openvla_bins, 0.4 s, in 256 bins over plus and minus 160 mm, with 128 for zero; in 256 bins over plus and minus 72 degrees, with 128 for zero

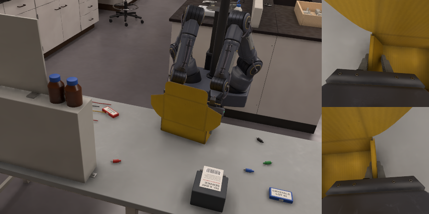R 28 67 1533, -26 96 8, -90 -27 34, 9. L 216 110 1455, -26 96 6, -90 -26 34, 35. Base. Camera 893, 5 -85 -53

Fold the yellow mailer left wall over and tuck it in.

128 128 128 128 128 128 0 137 134 126 128 128 128 39 128 128 128
